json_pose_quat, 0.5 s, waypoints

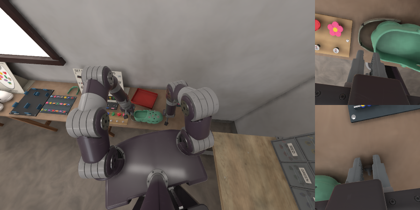R 374 -198 20, 40 -12 -91, -31 -95 -1, 21. L 401 115 111, -1 -2 -100, -31 -95 2, 16. Base. Head -13 61. Camera 6 -16 890, 47 -11 -87, -23 -97 0
{"right": {"position": [0.374, -0.198, 0.020], "rotation": [0.031, 0.964, -0.155, 0.212], "gripper": 0.021}, "left": {"position": [0.401, 0.115, 0.111], "rotation": [0.008, 0.987, -0.159, -0.003], "gripper": 0.016}, "base": [0.000, 0.000, 0.000], "head": [-0.228, 1.063]}

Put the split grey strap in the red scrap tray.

{"right": {"position": [0.370, -0.196, 0.031], "gripper": 0.027}, "left": {"position": [0.423, 0.138, 0.053], "rotation": [0.057, 0.986, -0.159, -0.009], "gripper": 0.013}}
